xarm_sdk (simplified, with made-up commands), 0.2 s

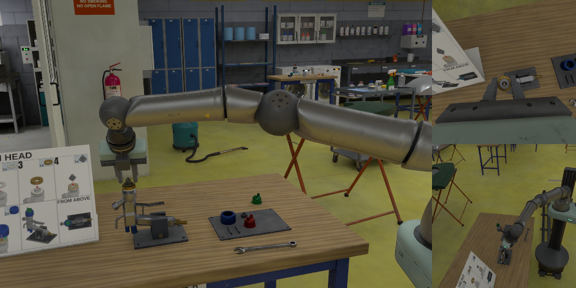R 781 -224 1038, 10 -49 -87, -98 -19 0, 28. Base. Camera 490 720 1383, 5 -96 -26, -100 -5 -2
arm.set_servo_cartesian([780.6, -224.5, 1038.3, -179.9, -29.9, -79.1])
arm.set_gripper_position(216)
base.move(0.0, 0.0, 0.0)

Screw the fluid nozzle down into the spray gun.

arm.set_servo_cartesian([780.8, -223.9, 1038.2, -179.9, -30.0, -76.1])
base.move(0.1, 0.0, 0.0)
